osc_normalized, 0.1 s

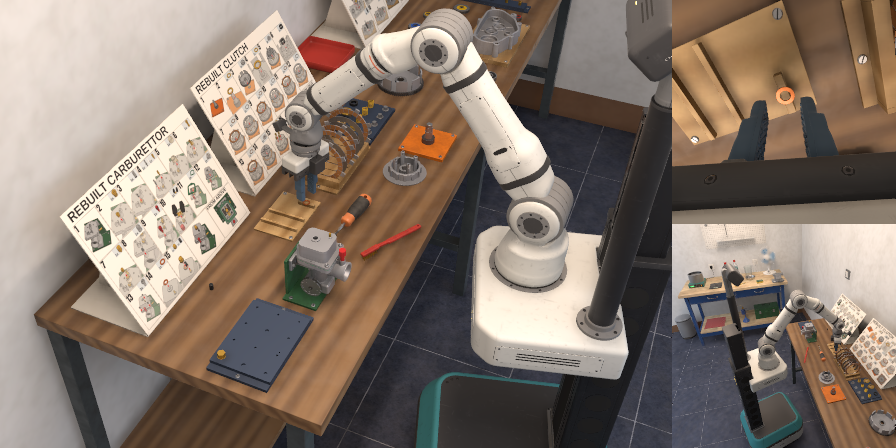R 569 -147 900, 1 0 -100, -54 -84 0, 27. Base. Camera 287 1340 2119, 11 -75 -66, -99 -14 0

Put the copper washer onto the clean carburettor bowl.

[0.001, -0.003, -0.015, 0.005, -0.002, 0.011, 0.50, 0.000, 0.000, 0.000]
